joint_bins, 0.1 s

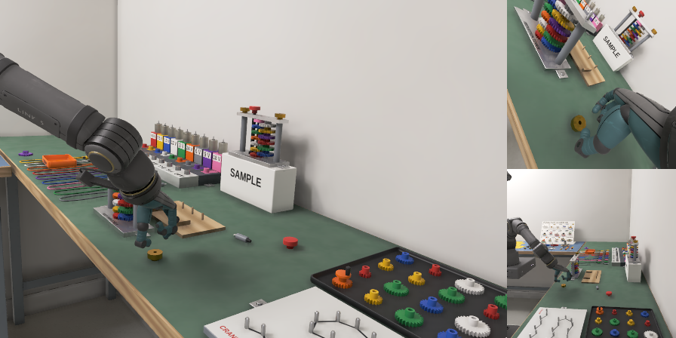R joints 45 51 6 66 37 50 -84, 541 -295 31, 0 0 -100, 94 35 0, 20, tips 14 16 90, 14 62 91, 5 36 62. Torso joints 522. Base. Camera 219 -946 333, 61 76 -22, 79 -61 7

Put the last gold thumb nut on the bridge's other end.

128 128 128 128 128 128 128 63 128 128 128 128 128 128 128 128 128 128 128 128 128
